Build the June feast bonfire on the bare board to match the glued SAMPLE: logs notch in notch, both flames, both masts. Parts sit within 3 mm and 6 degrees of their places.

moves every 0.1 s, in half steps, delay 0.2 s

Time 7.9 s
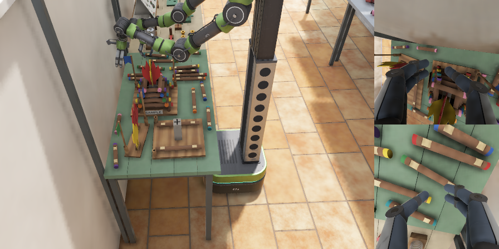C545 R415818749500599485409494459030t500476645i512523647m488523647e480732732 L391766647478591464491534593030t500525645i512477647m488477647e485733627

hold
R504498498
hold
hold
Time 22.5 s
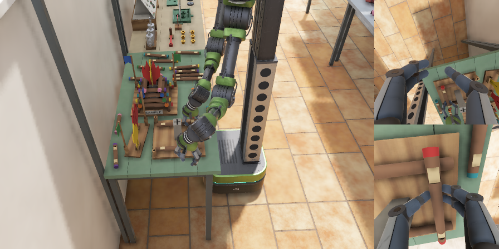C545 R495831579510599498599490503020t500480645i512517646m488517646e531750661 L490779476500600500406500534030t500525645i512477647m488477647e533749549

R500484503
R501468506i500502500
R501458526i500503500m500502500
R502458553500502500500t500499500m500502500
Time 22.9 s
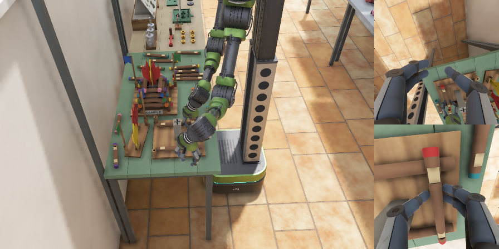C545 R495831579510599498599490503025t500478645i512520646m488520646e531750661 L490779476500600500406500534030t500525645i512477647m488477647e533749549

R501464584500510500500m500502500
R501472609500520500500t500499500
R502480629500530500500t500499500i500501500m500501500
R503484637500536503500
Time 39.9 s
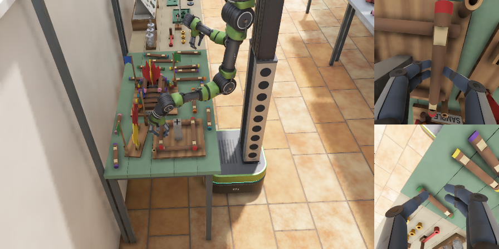C545 R504813769500600500431500428030t500476645i512523646m488523646e562769708 L451826562511599501401511496018t500518644i512483646m488483646e540770601

hold
hold
hold
L500498503
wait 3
R488500499 L507506500
R472502498500502503500 L510514503
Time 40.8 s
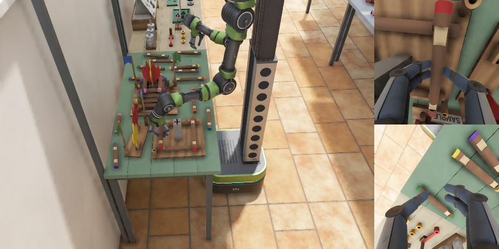C545 R504813769500600500431500428030t500476645i512523646m488523646e562769708 L451826562511599501401511496018t500518644i512483646m488483646e540770601

R447506492504512508500 L510520503
R426508484507524517500 L506520502t500485495i500513495m500514495
R409510472510536531500 L504518501t500495499i500505499m500505499
R403510460510546544500 L503516500t500501500i500499500m500499500
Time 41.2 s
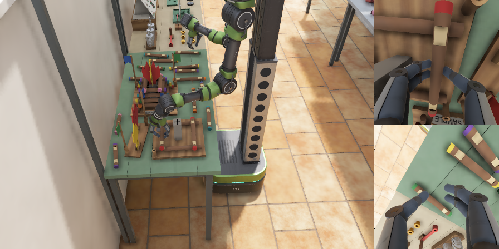C545 R496814768496600503426499433030t500476645i512523646m488523646e559770711 L452829562511599501401511496018t500519644i512483646m488483646e541770601

R413510453506554551500 Lt500502500i500498500m500498500
R425510449500560552500 L503500500t500502500i500497500m500497500
R440508450491566550500 L503486500
R450508450485568546500 L501470498500502500500
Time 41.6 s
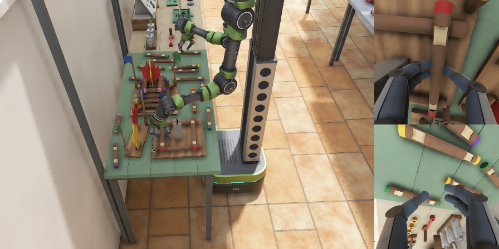C545 R480816761475596511413483453030t500476645i512523646m488523646e558770713 L452831562511599501401511496023t500521645i512481646m488481647e541770601

R459506451477570540500 L497450493500510503500
R463506452474570533500 L492438484499522504500i500498500m500498500
R469506451469570527500 L482438467500544507500t500501500i500497500m500497500
R474506450468572521500 L474446454502560511500t500502501
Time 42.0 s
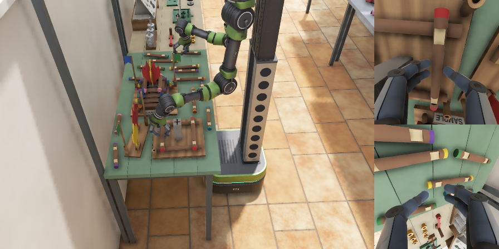C545 R471818753456588518410457494030t500476645i512523646m488523646e560770713 L452826561510600500400510500025t500522645i512480646m488480647e541770601

R478504448465572514500 L469456444504568512500
R479504446464572506500 L467464442504566512500
R485504442462572498500 L472472450503550510500t500501500
R490504441461572492500 L477478459503532507500
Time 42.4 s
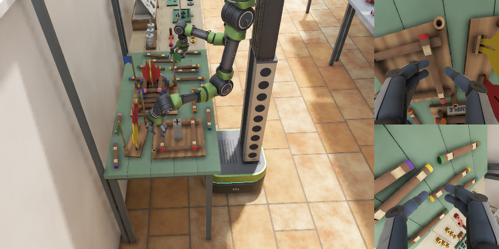C545 R466819743454586521423450540030t500476645i512523646m488523646e560770713 L447817553503600499406504534029t500524646i512477646m488477647e535769596

R499506436463570483500 L487486476500516503500
R507506431465570477500 L497492490500506500500
R521506426467566467500
R534508421472564460500
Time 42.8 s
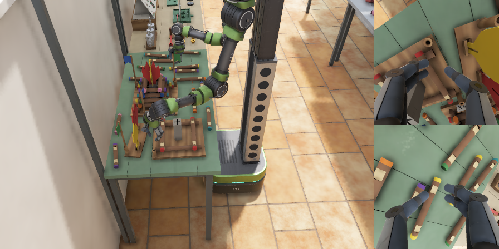C545 R464820732469593518448467578030t500476645i512523646m488523646e556770715 L443813547500600500414500552030t500524645i512477646m488477647e528766589

R547512413478560455500 L502498501
R559520410485558455500
R561530418490550469500
R559540434496540482500
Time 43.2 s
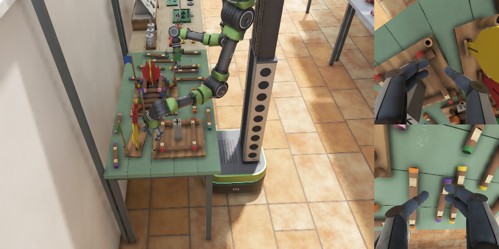C545 R472822715502600509481491598030t500476645i512523646m488523646e553771716 L443813547500600500414500552030t500524645i512477646m488477647e527766589

R541542460497524493500
R523540482498512499500
R508526496
hold
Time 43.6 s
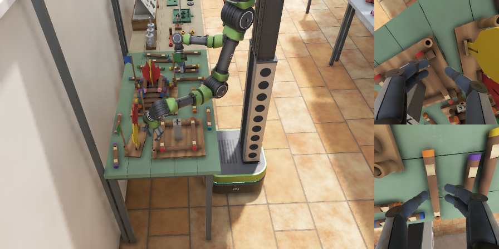C545 R480828707511599506498494600030t500476645i512523646m488523646e559770717 L443813547500600500414500552030t500524645i512477646m488477647e527766589

hold
hold
hold
hold
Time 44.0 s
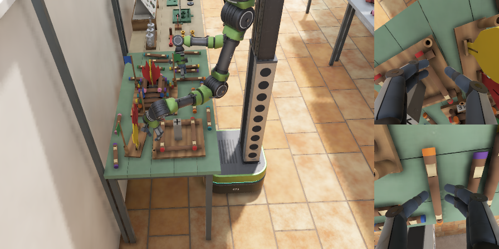C545 R480831706511599506499494600030t500476645i512523646m488523646e560770717 L443813547500600500414500552030t500524645i512477646m488477647e527766589

hold
hold
R500510500500498500500
R501520498499496502500
R502534497
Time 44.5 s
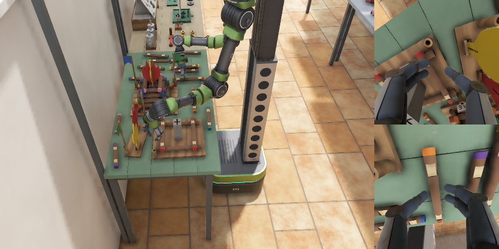C545 R480831706511599506499494600030t500476645i512523646m488523646e560770716 L443813547500600500414500552030t500524645i512477646m488477647e527766589

R502540497497496500500
R502536497
R500528500
R502516501
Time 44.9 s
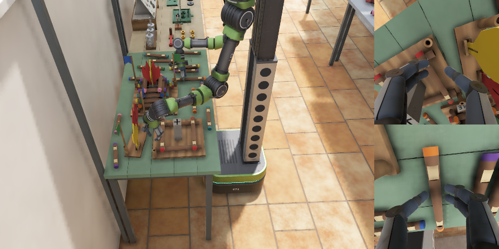C545 R480837706510599505497495600030t500476645i512523646m488523646e560770717 L443813547500600500414500552030t500524645i512477646m488477647e527766589

hold
hold
Rt500503500i500496500m500496500
Rt500504500m500495500
Rt500504500i500496500
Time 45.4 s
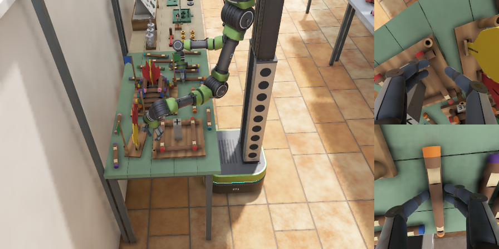C545 R480840705510599505496496600030t500476645i512523646m488523646e559770717 L443813547500600500414500552030t500524645i512477646m488477647e527766589

Rt500504500i500496500m500495500
Rt500504500i500496500m500495500
Rt500499500i500496500m500499500
Rt500508497i500495498m500494498
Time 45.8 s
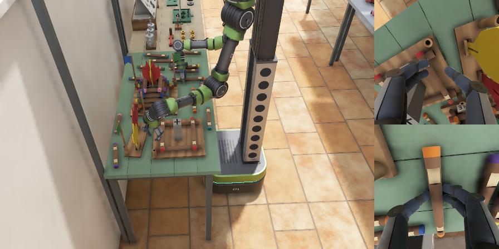C545 R480840705510599505496496600022t500479645i512519646m488518647e559770717 L443813547500600500414500552030t500524645i512477646m488477647e527766589

Rt500516493i500489496m500488495
Rt500524489i500484493m500483492
Rt500522491m500483493
Ri500484493
hold
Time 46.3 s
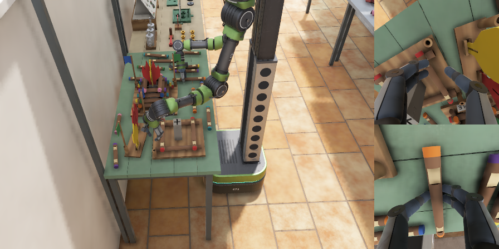C545 R480840706510599505496495600018t500482644i512517646m488517646e559770717 L443813547500600500414500552030t500524645i512477646m488477647e527766589

Rm500482493
R502496501
R502492501
R502480501
R502466501
R502438501
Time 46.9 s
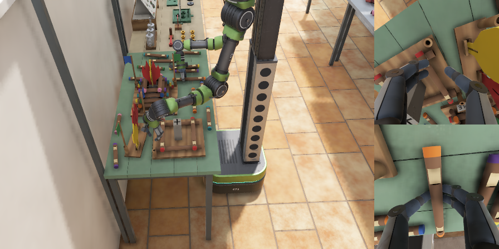C545 R480839706510599505496495600018t500482644i512517646m488517646e559770717 L443813547500600500414500552030t500524645i512477646m488477647e527766589

R503412500
R500388500
R498376499500500500500
R497368498499504504500
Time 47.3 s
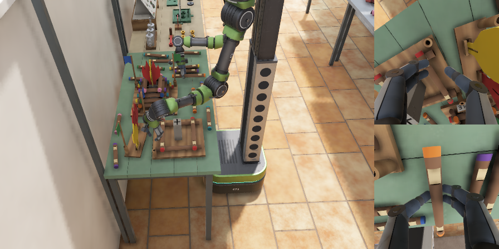C545 R480830706510599505497495600018t500482644i512517646m488517646e560770717 L443813547500600500414500552030t500524645i512477646m488477647e527766589

R497366498497510510500
R495366497494516518500
R492366497491520523500
R491366496484520526500
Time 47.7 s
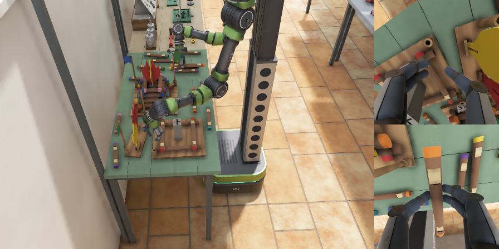C545 R479804705506600504500496600018t500482644i512517646m488517646e559770717 L443813547500600500414500552030t500524645i512477646m488477647e527766589

R487368494480520525500
R483368493477518523500
R477370491473516520500
R470372486470514515500
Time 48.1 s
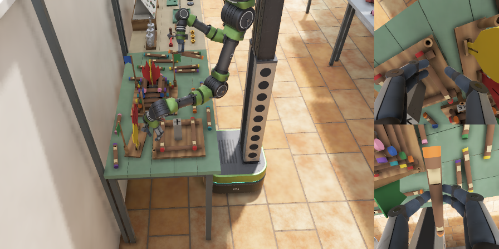C545 R477781703491599494512507599018t500482644i512517646m488517646e557770716 L443813547500600500414500552030t500524645i512477646m488477647e527766589

R466374483467510511500
R457378477468504507500
R451382472472498502500
R441392463480494498500
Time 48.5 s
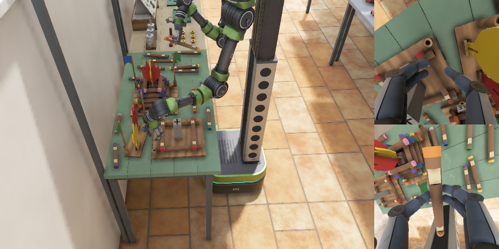C545 R472761701481596480518523595018t500482644i512517646m488517646e547771717 L443813547500600500414500552030t500524645i512477646m488477647e527766589

R430400453486492495500
R421416439493492495500
R413434429501492496500
R410458416509494494500
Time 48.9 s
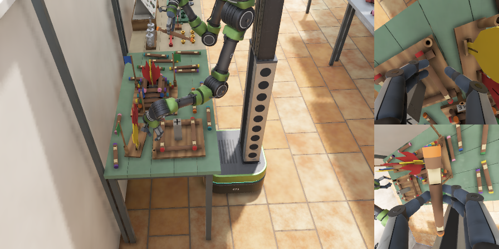C545 R461741694482593467517536592018t500482644i512517646m488517646e522767721 L443813547500600500414500552030t500524645i512477646m488477647e527766589

R409478411515496496500
R411496405521494495500
R414512400522492493500
R420520394524490490500
